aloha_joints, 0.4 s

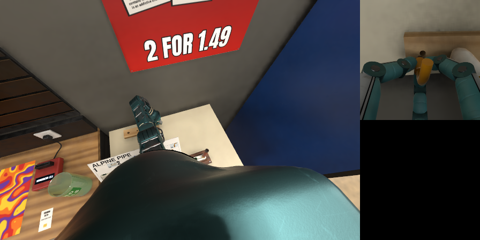R joints -3 38 46 -29 -103 -51, 556 -24 64, 11 3 -99, 59 80 9, 9, tips 0 -14 152, 12 7 152, -10 6 151. Torso joints 828. Base. Camera 91 -25 856, 46 -19 -87, -38 -93 0
[-0.051, 0.656, 0.805, -0.511, -1.798, -0.885, 0.06, 0.000, -0.014, 0.152, 0.012, 0.007, 0.152, -0.010, 0.006, 0.151, 0.828, 0.000, 0.000, 0.000]

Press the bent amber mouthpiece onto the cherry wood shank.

[0.080, 0.676, 0.782, -0.319, -1.878, -0.595, 0.05, 0.000, 0.006, 0.140, -0.014, -0.007, 0.134, 0.012, -0.007, 0.135, 0.828, 0.000, 0.000, 0.000]
